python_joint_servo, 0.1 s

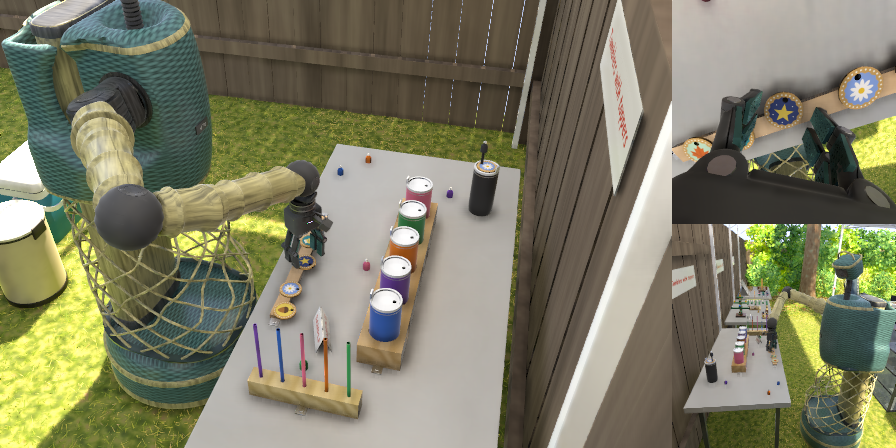R joints 105 50 60 128 86 70 -71, 563 -173 47, 0 0 -100, -54 -84 0, 65. Torso joints 563. Base. Camera 1065 -1313 1147, -27 73 -63, 94 34 -1
arm.servo_j([1.834, 0.876, 1.052, 2.239, 1.505, 1.222, -1.237])
arm.gripper.move(0.065)
torso.move(0.563)
base.move(0.000, 0.000, 0.000)

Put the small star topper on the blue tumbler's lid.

arm.servo_j([1.819, 0.871, 1.041, 2.234, 1.485, 1.208, -1.232])
